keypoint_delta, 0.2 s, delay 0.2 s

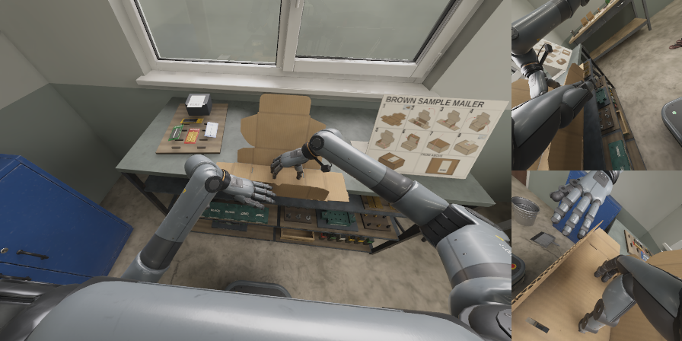R 127 566 419, -2 100 1, -99 -2 12, 82, tips 16 -3 124, 28 95 125, 6 96 125, -17 96 121. L -39 552 284, 2 100 1, -99 2 -11, 28, tips 58 -103 74, 33 -143 96, 6 -153 101, -22 -146 96. Base. Head 5 52. Camera 1444, 0 79 62, 100 0 0

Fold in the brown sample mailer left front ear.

R503513501483500499512500494t499507501i500500500m500498501r500500500 L449486469455488504454507489t500500500i500500500r500501501
